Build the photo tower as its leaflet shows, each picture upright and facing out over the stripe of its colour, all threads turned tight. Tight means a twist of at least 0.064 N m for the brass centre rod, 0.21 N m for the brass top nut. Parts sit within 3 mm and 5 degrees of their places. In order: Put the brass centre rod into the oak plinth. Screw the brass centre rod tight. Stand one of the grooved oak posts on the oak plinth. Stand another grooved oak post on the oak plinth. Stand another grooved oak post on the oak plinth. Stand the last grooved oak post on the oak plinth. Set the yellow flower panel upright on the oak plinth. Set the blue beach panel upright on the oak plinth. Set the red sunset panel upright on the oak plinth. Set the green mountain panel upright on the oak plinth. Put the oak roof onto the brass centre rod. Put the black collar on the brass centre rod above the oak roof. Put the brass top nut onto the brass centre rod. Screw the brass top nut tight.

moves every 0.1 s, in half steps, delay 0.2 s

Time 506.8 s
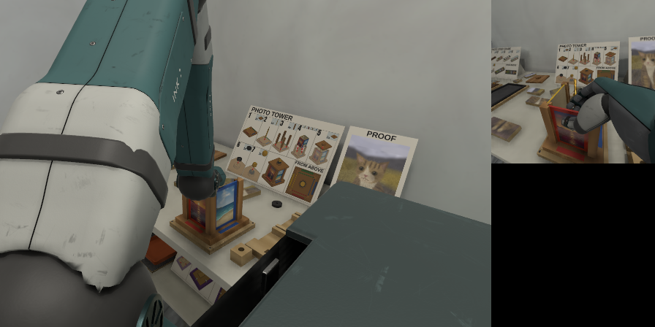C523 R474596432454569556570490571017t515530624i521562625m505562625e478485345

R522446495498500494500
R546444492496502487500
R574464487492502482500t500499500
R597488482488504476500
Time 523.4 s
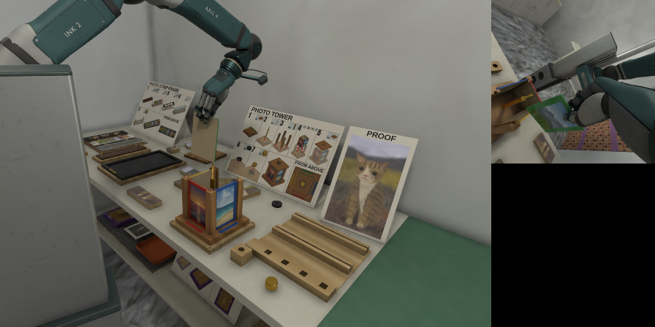C523 R483556455467594510447490416000t516540625i522554625m505553626e443478426

R548524480504508501500
R527522492
R510514499
hold
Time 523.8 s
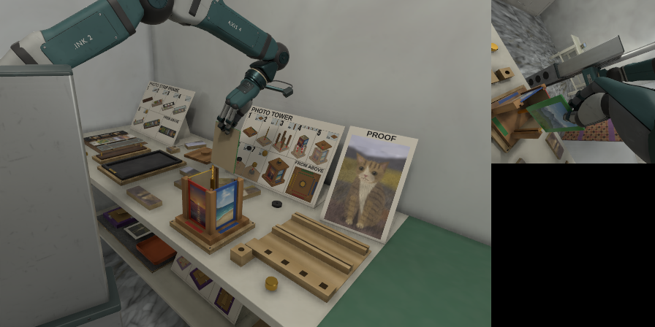C523 R492561452466593514444492418000t516540625i522554625m505553626e451486425

R498500501
hold
hold
hold
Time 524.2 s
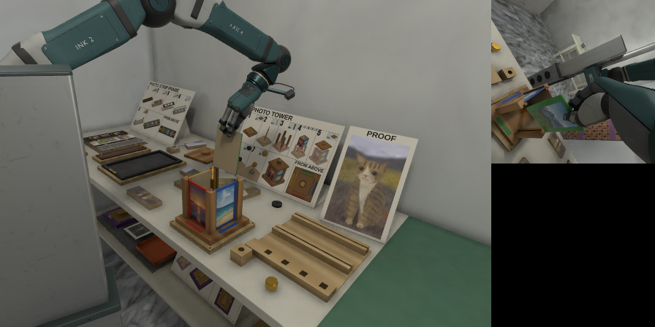C523 R493561452467593514443492418000t516540625i522554625m505553626e452486425

R500502500
R500506500501500497500
R501510502
R501508502499502498500
R502504499499502498500
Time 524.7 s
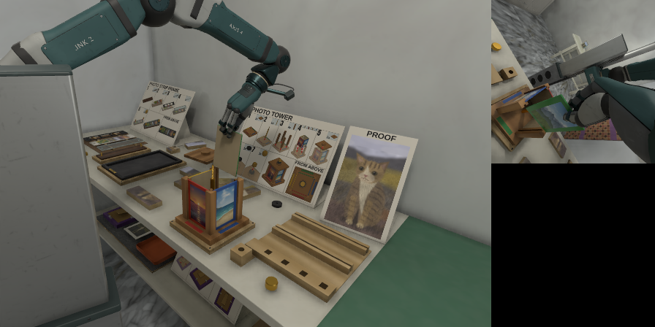C523 R493563452468594514443493418000t516540625i522554625m505553626e451486425

R505502496
R506500492
R504500492500502500500
R500500494
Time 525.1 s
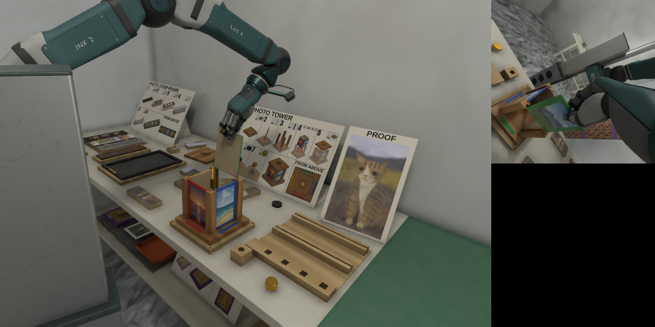C523 R494563451469594515442493419000t516540625i522554625m505553626e452486424

R496500493
R494498494
R498498492500502500500
R506500492
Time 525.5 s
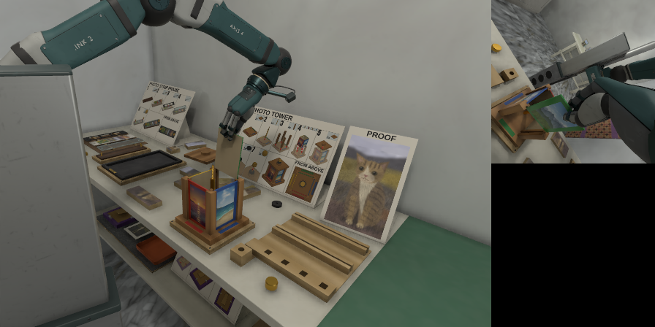C523 R493563450469594515442493419000t516540625i522554625m505553626e452485423

R508500493500502500500
R501500496499504496500
R490500501497506490500
R484500503496506489500
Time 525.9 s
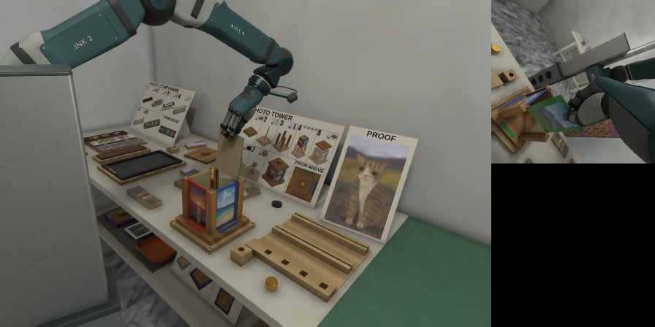C523 R494564448470594515440494420000t516540625i522554625m505553626e452485422

R485500505496506489500
R490502503498504492500
R493502504499502496500
R495502504
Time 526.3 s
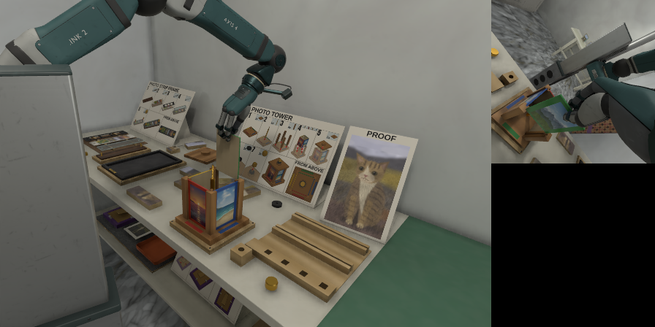C523 R492564449478597514436497423000t516540625i522554625m505553626e448481422

R494502506500498500500
R496500508
R501500508
R504500505
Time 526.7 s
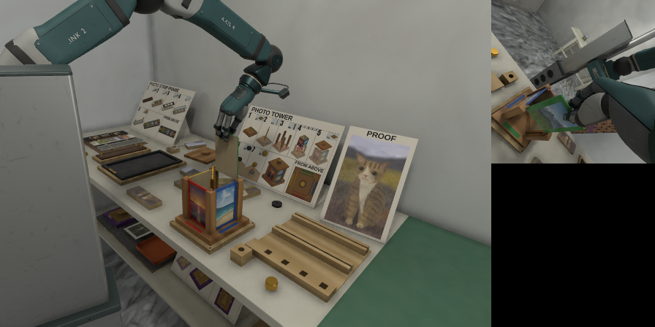C523 R491564450478597514437497422000t516540625i522554625m505553626e448480423

R506500505
R503502503
R498504501
R495506497500500500500
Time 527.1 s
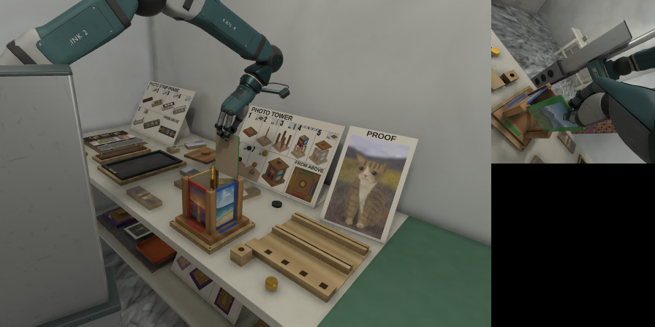C523 R492564451478597513437497422000t516540625i522554625m505553626e448482424

hold
hold
hold
R500516500
R502532499
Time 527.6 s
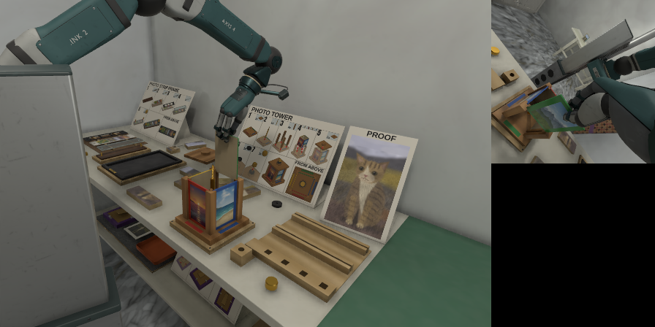C523 R491565451478597513437497422000t516540625i522554625m505553626e448481423

R503544501498500501500
R503548501
R501554502
R500562500500500500500
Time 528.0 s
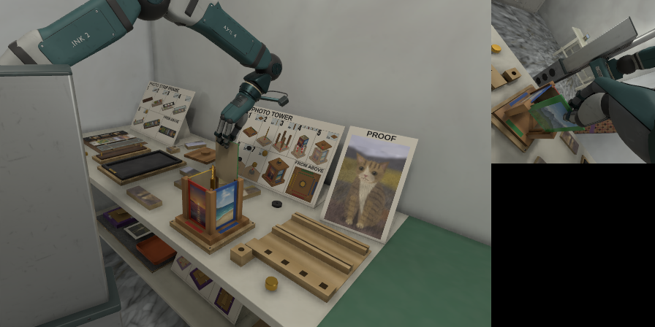C523 R491574451478597513437496422000t516540625i522554625m505553626e450485425

R500566500
R500566500
R500558500
R497548499
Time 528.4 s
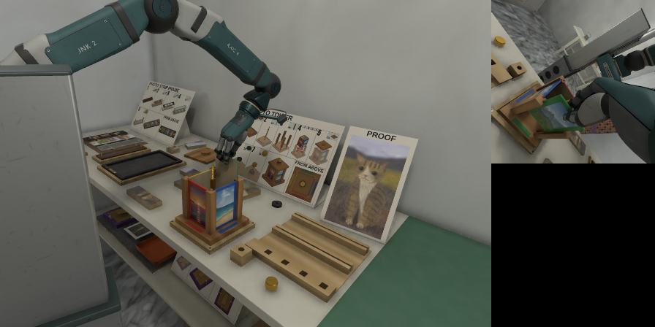C523 R491587451478597513437496422000t516540625i522554625m505553626e454492427

R500534500
R500522500
R500512500
Rt502516494i498489496m500494497
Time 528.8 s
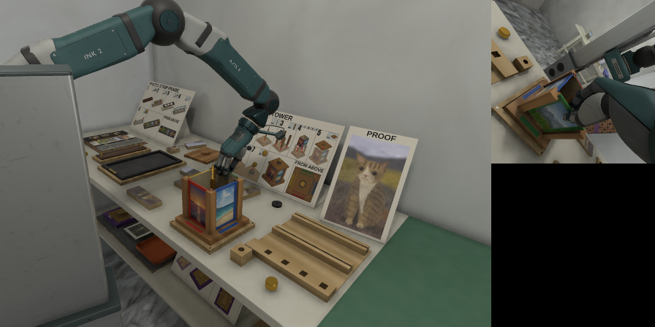C523 R491595451478597513437496422000t516540625i522554625m505553626e456496428

hold
hold
hold
Rt501508498i500494498m500497499
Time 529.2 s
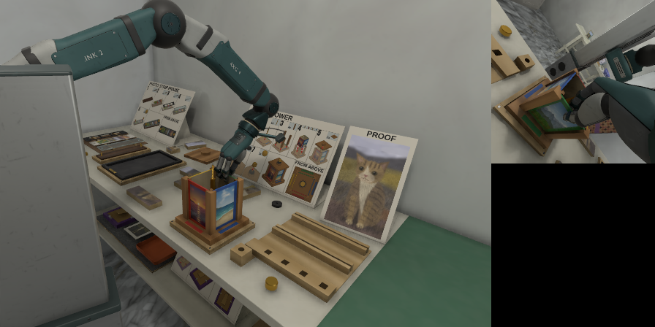C523 R491596451478597513437496422000t516540625i520554625m504553626e456496428

Rt501500500i501500500m501500500
Rt500498500i500502500m500502500
Rt500496500i500504500m500504500
Rt499491499i500510500m500509500
Ri500508500m500508500
Rt499495500i500504500m500505500
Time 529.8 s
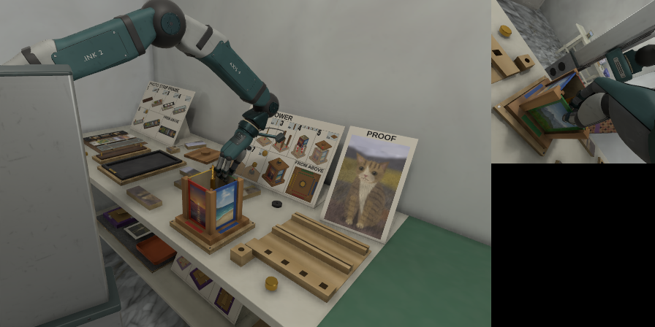C523 R491596451478597513437496422005t516537625i521557625m505556626e456496428

Rt500499500
R500488500i500499500m499501500
R500468500
R497452503502496499500t500489500i500511500m499513499
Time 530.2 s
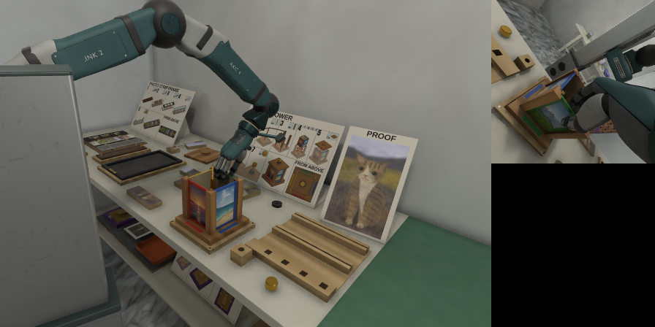C523 R491596451478597513437496422018t515530625i521563626m505562626e456496428

R497448509508492499500t500479500i500520500m500522499
R494462521515484500500
R493484532518476498500
R493502538523472499500
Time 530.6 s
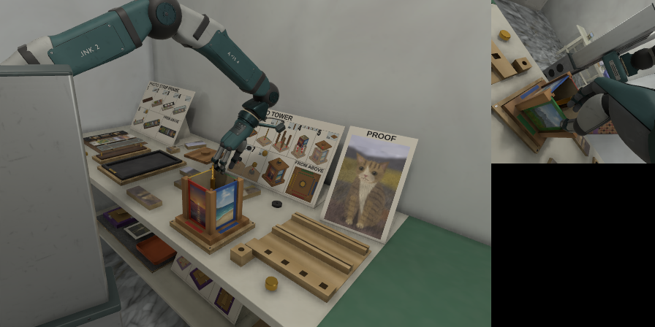C523 R491586453478596516440499420045t515518625i521577626m504578625e452490427

R494510540523470499500m500500501
R495510537522468497500
R493512538522468497500
R493512538522468497500
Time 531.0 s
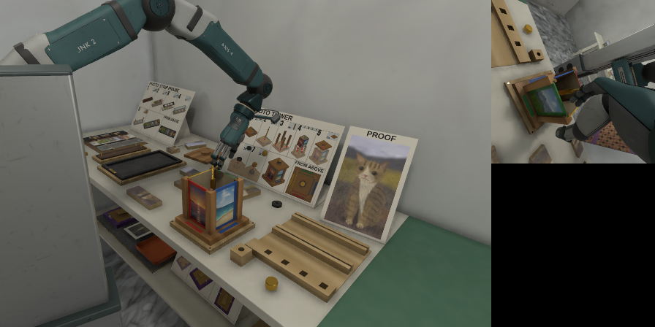C523 R489587462473593527461515409059t515510624i521583626m504584625e449488430

R495514537522468497500
R495514537522468497500
R495514537520468496500
R494518540520468496500
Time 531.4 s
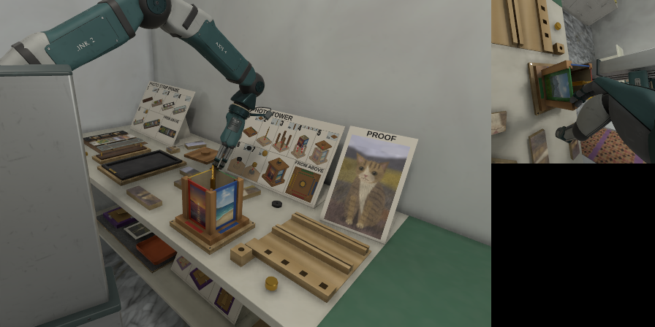C523 R487589470468589533481528406058t515510624i521583626m504582625e447487432

R496522541520468496500m501505502
R498526539520466496500
R499526536521466493500
R500518534521466493500m501501500
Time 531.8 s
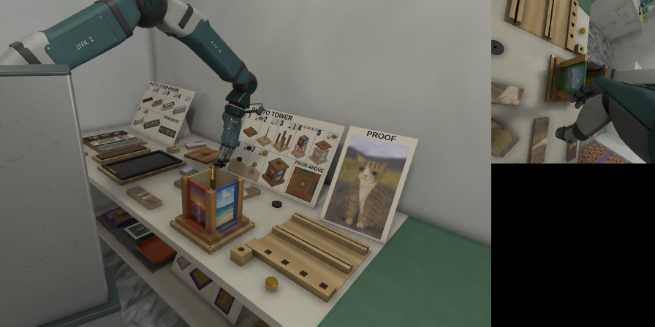C523 R485592480460584536507542410059t515510624i521583626m504583626e444488435

R496510535519466494500m500499499
R495512537517466495500
R496512541517466493500
R496512541515466493500
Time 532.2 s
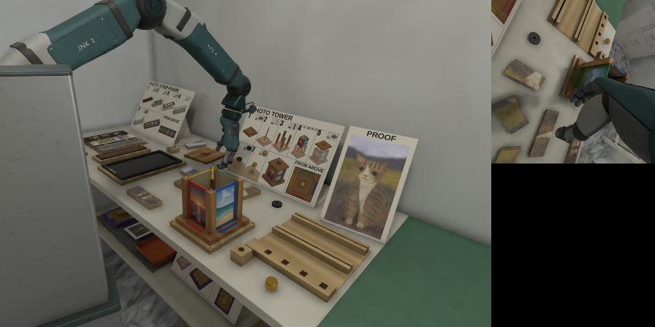C523 R484595487455581537528552419059t515510624i521583626m504584625e443488437

R494512540515466493500
R494514540515466493500
R494514540515466493500
R492512542514466491500
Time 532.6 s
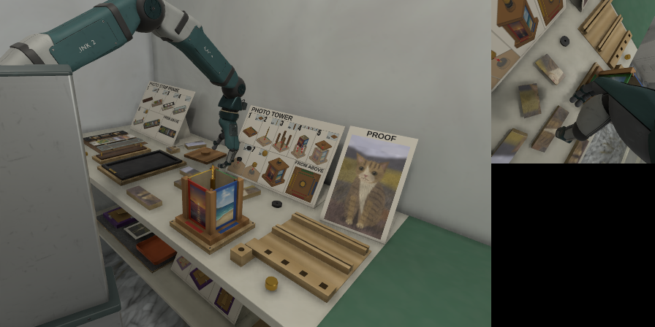C523 R482597495449579534549559435059t515510624i521583626m504583625e441490440

R492512542514466491500
R492512540512466492500
R494512540512464492500
R494512542512464490500
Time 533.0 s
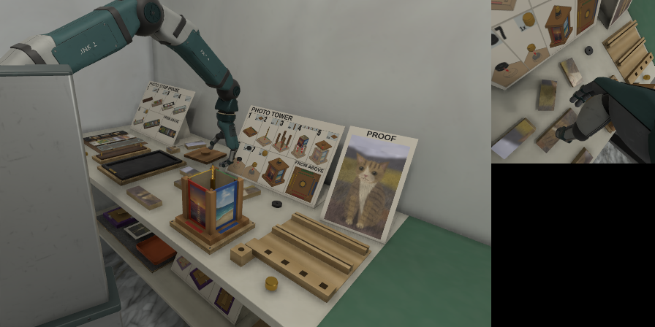C523 R480600505445579527568561459059t515510624i521583626m504583625e440492443

R492512542512466490500
R491512543511466488500
R492512542511466488500
R492512542511466488500
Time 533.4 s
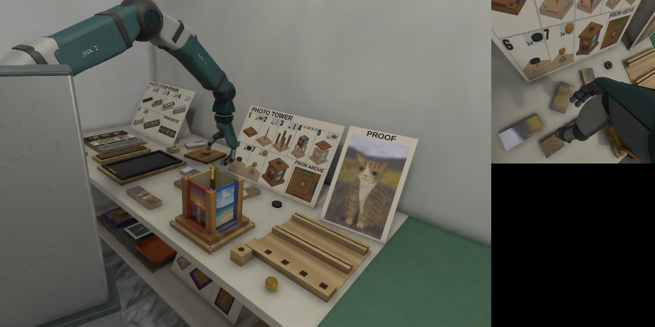C523 R479603514445581519580558483059t515510624i521583626m504583625e438495447

R490512541511466488500
R490512541510466486500
R491510543510466486500
R491512543508464487500
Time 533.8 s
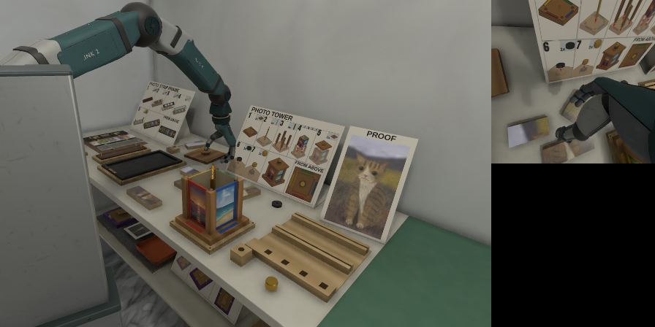C523 R477605521447584512585552505059t515510624i521583626m504583625e436499450

R490512541508466485500
R491512543510466484500
R488512542510466484500
R491510543508466485500
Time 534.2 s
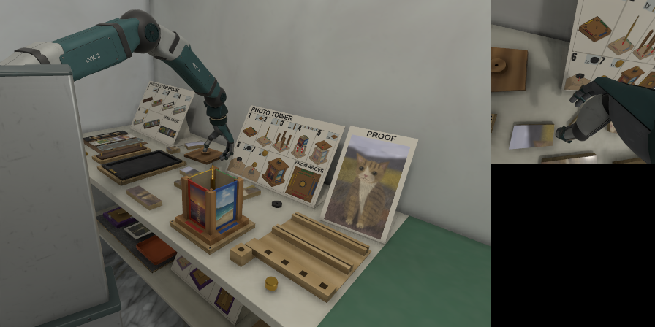C523 R475609531455589504585541534059t515510624i521583626m504583625e435503453

R488512542507468483500
R489512543509468482500
R488512542507468483500
R488510542507468481500
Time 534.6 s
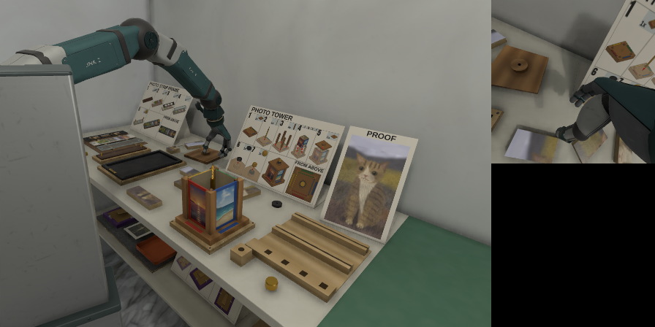C523 R474611538464593499579531553059t515510624i521583626m504583625e432507456

R488512542507468481500
R488512542508468479500
R488512542508468479500
R488512542506468479500
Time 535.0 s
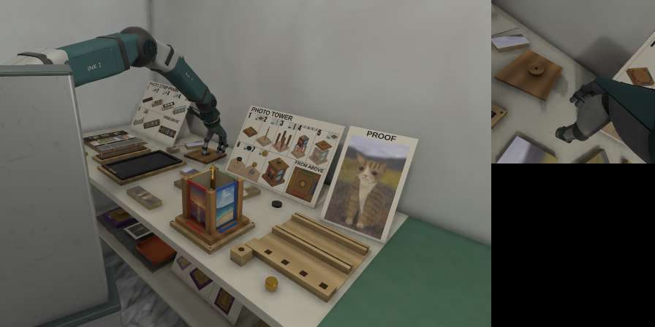C523 R472613547478597497567518572059t515510624i521583626m504583625e430513459

R488514542506470479500
R489512537507474481500
R491510530505478484500
R493506519505486488500
